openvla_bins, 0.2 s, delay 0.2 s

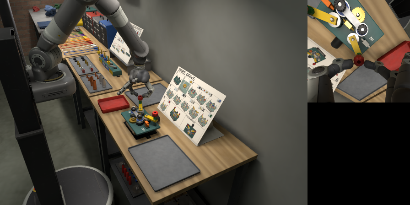R -78 -37 1428, -1 85 52, -94 -18 29, 26, tips 0 -26 158, 30 123 158, 0 24 160, -30 124 157. Base. Camera 863, 1 -85 -52

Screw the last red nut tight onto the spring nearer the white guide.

128 128 128 128 128 128 36 128 131 128 128 128 128 128 125 128 128 128 128 128 128 128
